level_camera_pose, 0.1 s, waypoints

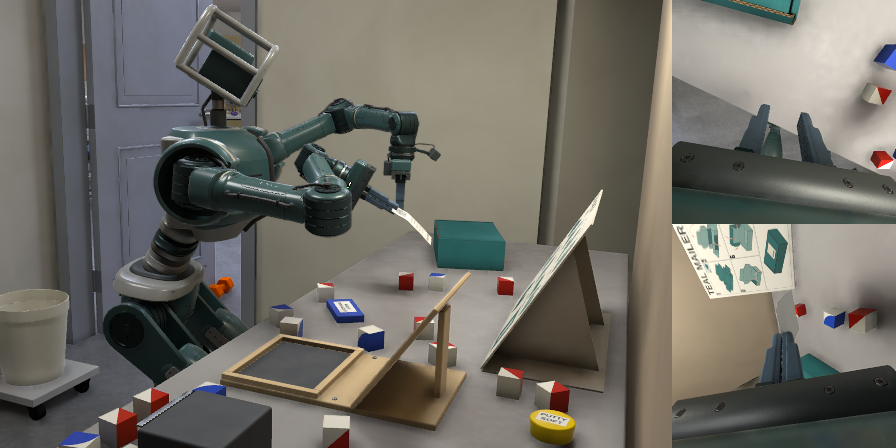R 131 260 1511, 88 47 -13, -46 89 8, 0. L 172 295 1752, 0 100 0, -10 0 -99, 34. Base. Camera 1218, 1 19 98, 100 -3 0
R533565628588547487454589508000 L543574688500600500490500401034 B500500500

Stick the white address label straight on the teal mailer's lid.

R538565638587546485454589508000
